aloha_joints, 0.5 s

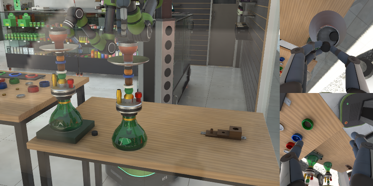R joints -12 4 135 -4 -98 -161, 465 -122 982, 2 17 -98, -100 9 0, 126, tips 0 -72 145, 12 71 146, -12 71 147. L joints 33 52 91 -17 -105 -164, 586 586 1165, 0 0 -100, 52 85 0, 18, tips 0 17 145, 12 -19 146, -12 -17 147. Torso joints 596. Base. Camera 1227 1457 1277, -61 -73 -31, -77 64 0
[0.577, 0.912, 1.587, -0.290, -1.835, -2.868, 0.14, 0.000, 0.017, 0.145, 0.012, -0.019, 0.146, -0.012, -0.017, 0.147, -0.210, 0.071, 2.364, -0.065, -1.718, -2.809, 1.00, 0.000, -0.072, 0.145, 0.012, 0.071, 0.146, -0.012, 0.071, 0.147, 0.596, 0.000, 0.000, 0.000]

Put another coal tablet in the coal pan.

[0.576, 0.878, 1.584, -0.294, -1.799, -2.863, 0.03, 0.000, 0.008, 0.142, 0.012, -0.012, 0.144, -0.012, -0.009, 0.144, -0.210, 0.071, 2.364, -0.065, -1.718, -2.809, 1.00, 0.000, -0.072, 0.145, 0.012, 0.071, 0.146, -0.012, 0.071, 0.147, 0.596, 0.000, 0.000, 0.000]
